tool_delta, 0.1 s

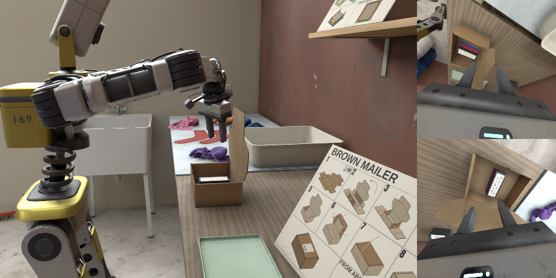R 28 257 1101, 10 98 17, -65 -7 76, 48. L 49 230 1362, 14 89 -43, 93 3 35, 45. Base. Camera 484, 0 23 97, 100 0 0

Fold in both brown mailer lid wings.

R502460468493492468498 L489520526505498531500
